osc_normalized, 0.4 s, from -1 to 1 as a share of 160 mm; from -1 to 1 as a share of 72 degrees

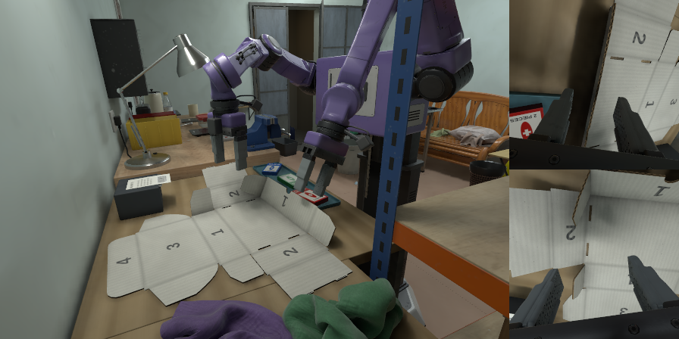R 589 32 135, 1 0 -100, -22 97 0, 80. L 466 197 84, 42 -3 -91, 90 -4 42, 50. Base. Camera 850 636 340, -45 -83 -33, -87 50 -6

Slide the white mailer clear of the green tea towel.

[0.000, 0.000, 0.000, 0.000, 0.000, 0.000, -0.70, 0.113, -0.013, -0.135, 0.002, 0.017, 0.000, 0.35, 0.000, 0.000, 0.001]
